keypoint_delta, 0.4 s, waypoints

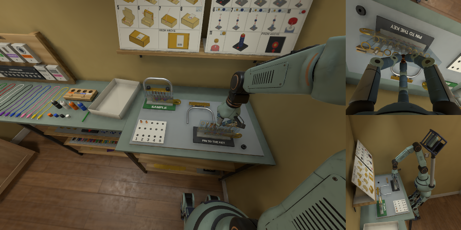R 246 495 323, 1 100 1, -95 0 30, 8, tips 0 -12 146, 11 6 146, -11 6 146. Base. Camera 665, 0 80 60, 100 0 0

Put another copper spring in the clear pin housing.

R500500500507499498493499502t500496500i503502500m497502500 B499500500
